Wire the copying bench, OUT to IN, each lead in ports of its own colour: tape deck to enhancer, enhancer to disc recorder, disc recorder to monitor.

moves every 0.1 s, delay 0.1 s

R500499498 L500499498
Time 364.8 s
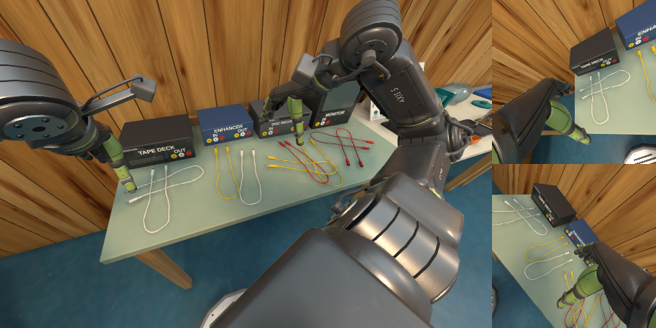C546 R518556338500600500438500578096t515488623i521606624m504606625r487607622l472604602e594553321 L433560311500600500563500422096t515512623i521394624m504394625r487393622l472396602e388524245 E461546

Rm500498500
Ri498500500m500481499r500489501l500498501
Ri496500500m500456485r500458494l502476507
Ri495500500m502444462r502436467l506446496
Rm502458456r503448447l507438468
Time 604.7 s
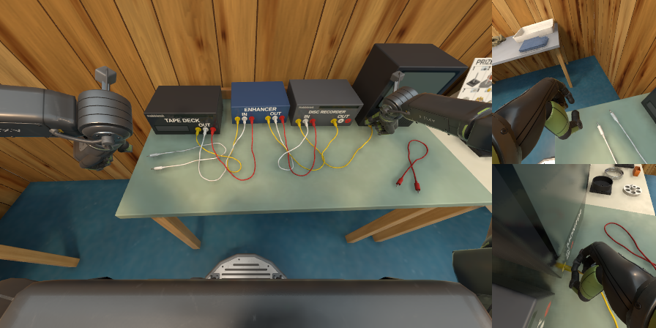C554 R624615385480583551596526496000t516540605i520551606m507544564r490542557l478541552e609544289 L411582325493591540598500518007t517469606i518437608m506456574r490460566l478461560e378515277 E500554

R500492494i499515502m500499508r500499507l500499503
R500488488t500493500i498508500m499500506r500500504l500500502
R499484482500500498500t500498500i499502500r500501503
R497481478500500494500i499499500l500500502
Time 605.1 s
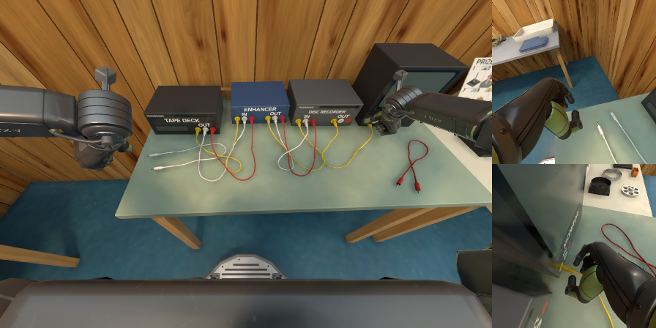C554 R624612381480583551597526496012t517528606i518567608m506543574r490540565l479540557e613541284 L411582325493591540598500518007t517469606i518437608m506456574r490460566l478461560e378515277 E500554

R496481477500500490500t500501500l500500502
R495486482500500487500
R495490488500499486500e504502494
R496493492500499489500
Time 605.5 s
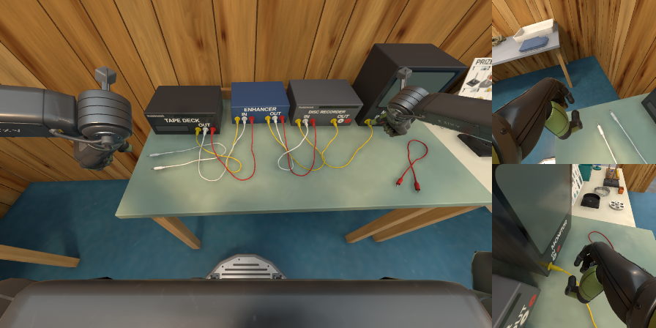C554 R623605373494586551599510496011t517528606i518566608m506543574r490540566l478540559e617538279 L411582325493591540598500518007t517469606i518437608m506456574r490460566l478461560e378515278 E500554

R498496494500500493500
R498497497501500496500
hold
R499499499500500500500
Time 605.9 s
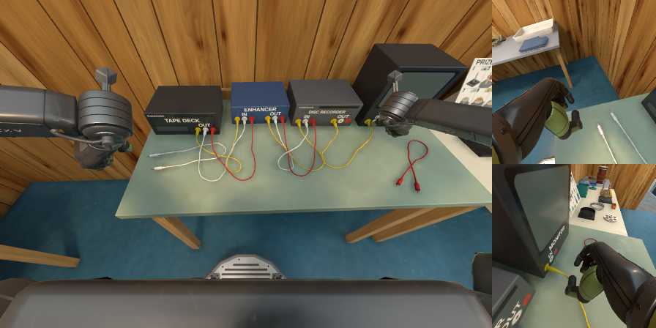C554 R622604371502586552600500497011t517529606i518566608m506543574r490540566l478540559e617539279 L411582325493591540598500518007t517469606i518437608m506456574r490460566l478461560e378515277 E500554

R500499499
Ri499500501
Rt501497505i498505508
Rt501484515i497519516
Rt502470518i497533515
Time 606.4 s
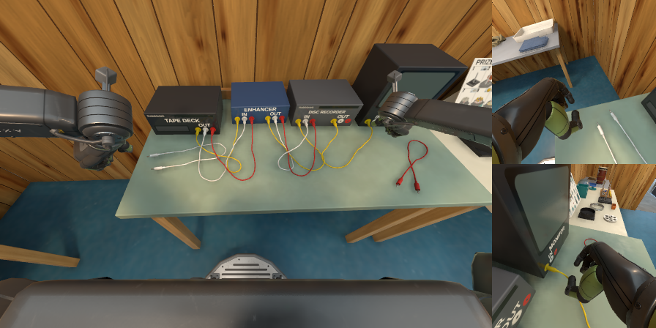C554 R622604371502586551600500497018t518524612i516573617m506543574r490540566l478540559e617539279 L411582325493591540598500518007t517469606i518437608m506456574r490460566l478461560e378515277 E500554

Rt499467512i500532507
Rt498475503
Rt496487498i501507498
Rt498494498
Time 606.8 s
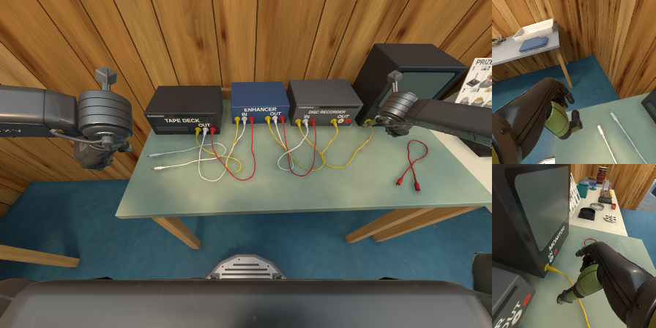C554 R622604371502586551600500497068t516490624i515604624m506543574r490540566l478540559e617539279 L411582325493591540598500518007t517469606i518437608m506456574r490460566l478461560e378515277 E500554

hold
hold
hold
R499499506t500512502i500493501
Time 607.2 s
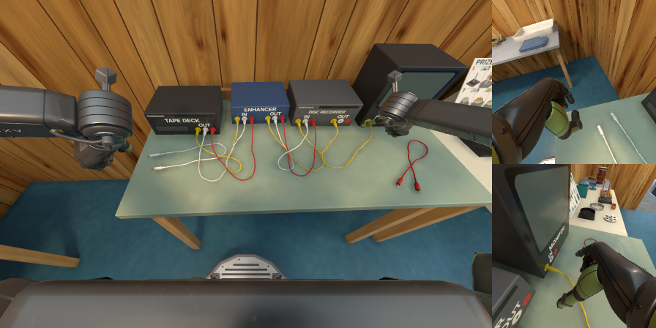C554 R622604371502586551600500497070t515488623i515603625m506543574r490540566l478540559e617539279 L411582325493591540598500518007t517469606i518437608m506456574r490460566l478461560e378515277 E500554

R499500511t500517502i500488501
R499500508t500516501i500489500
Rt500511500
Rt500510500i500493499
